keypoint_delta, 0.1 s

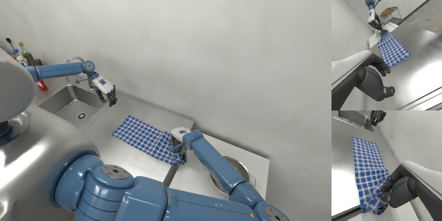R 96 971 627, -1 100 2, -32 -2 95, 0, tips 20 48 176, 32 65 176, 11 66 176, -14 60 79, -31 60 72. L -399 954 992, 0 100 -1, -89 1 45, 50, tips 21 -31 177, 34 -102 178, 9 -102 178, -14 -57 94, -30 -55 85. Camera 1149, 2 72 69, 100 -3 0

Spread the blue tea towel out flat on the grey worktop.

R500522500501500500501500501t505531489i496488495m497489494r500500500l501499501 L502499500497501502505500498t500499500i500500500m500500500r500500500l500500500
